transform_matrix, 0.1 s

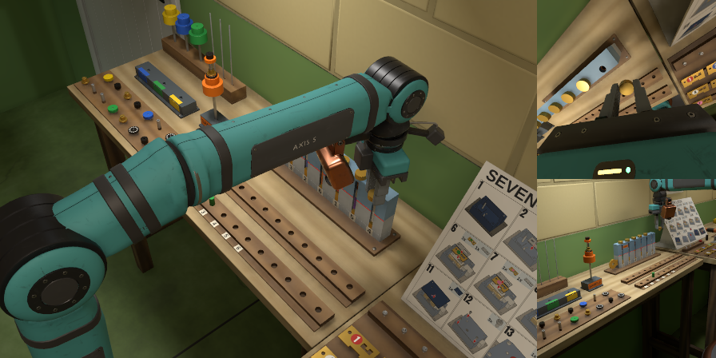R 611 -194 163, -1 0 -100, -62 -78 0, 24. Camera -64 -468 885, 57 44 -70, 60 -80 -1
matrix: 0.785 -0.620 -0.006 0.611 -0.620 -0.785 -0.001 -0.194 -0.004 0.005 -1.000 0.163; gripper: 0.024

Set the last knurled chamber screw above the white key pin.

matrix: 0.785 -0.619 0.001 0.653 -0.619 -0.785 0.000 -0.185 0.001 -0.001 -1.000 0.159; gripper: 0.015
